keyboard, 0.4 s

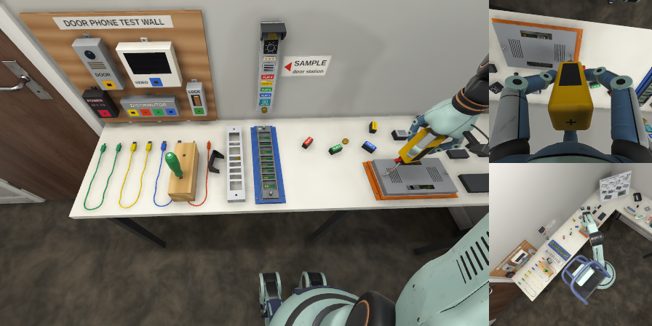R 468 477 342, 0 100 0, -93 0 38, 40, tips 0 -29 145, 27 14 145, -21 12 145. Base. Camera 682, 0 85 52, 100 0 0

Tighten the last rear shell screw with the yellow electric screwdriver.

> d43 r17 w1 e2 x15
